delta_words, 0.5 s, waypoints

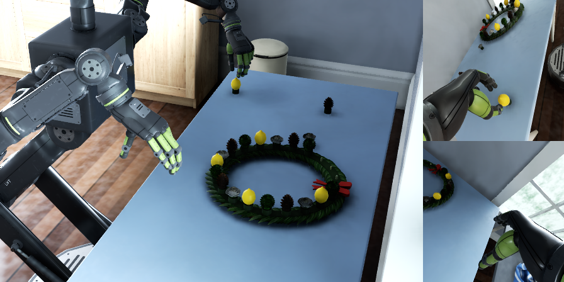R -115 698 1139, 0 100 0, 95 0 -31, 96, tips 15 -12 123, 21 106 124, 4 106 125, -13 107 122, -28 104 102. L 101 909 2072, 0 100 -2, -48 2 88, 42, tips 15 -18 124, 24 -75 125, 7 -75 125, -10 -40 66, -22 -39 59. Base. Camera 1775, 1 50 87, 100 -2 0

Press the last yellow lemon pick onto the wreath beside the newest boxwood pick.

R right 1 tipaway 0 L left 1 down 40 away 2 close 13t500493500i500507500m500507499r500500500l500500500 B500500500
